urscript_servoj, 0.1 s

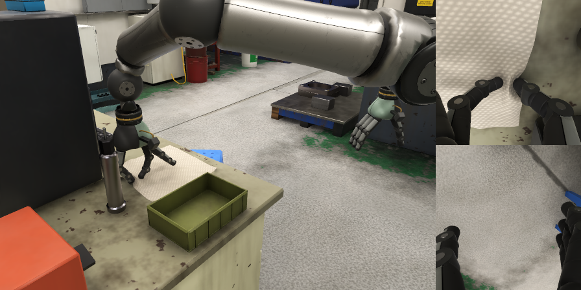R joints 102 7 -111 96 -70 10 88, 485 11 707, 0 0 -100, 0 100 0, 126, tips 0 -75 145, 23 74 147, 0 74 147, -23 74 147. L joints 12 104 -38 77 -67 19 26, 310 737 718, 0 1 -100, -66 75 1, 12, tips 0 15 145, 23 -100 131, 0 -14 146, -23 -101 131. Torso joints 530. Camera -414 580 1145, 90 -6 -43, -7 -100 0
servoj([1.7850, 0.1289, -1.9312, 1.6750, -1.2186, 0.1770, 1.5396]) # right
rq_move(0) # right
set_thumb([0.000, -0.075, 0.145]) # right
set_index([0.023, 0.074, 0.147]) # right
set_middle([0.000, 0.074, 0.147]) # right
set_ring([-0.023, 0.074, 0.147]) # right
servoj([0.2015, 1.8222, -0.6586, 1.3424, -1.1761, 0.3312, 0.4499]) # left
rq_move(231) # left
set_thumb([0.000, 0.015, 0.145]) # left
set_index([0.023, -0.100, 0.131]) # left
set_middle([0.000, -0.014, 0.146]) # left
set_ring([-0.023, -0.101, 0.131]) # left
set_torso([0.530])

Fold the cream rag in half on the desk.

servoj([1.7852, 0.1276, -1.9312, 1.6732, -1.2192, 0.1780, 1.5392]) # right
servoj([0.1961, 1.8141, -0.6568, 1.3375, -1.1747, 0.3263, 0.4481]) # left
rq_move(246) # left
set_thumb([0.000, 0.011, 0.145]) # left
set_index([0.023, -0.102, 0.129]) # left
set_middle([0.000, -0.011, 0.146]) # left
set_ring([-0.023, -0.103, 0.129]) # left
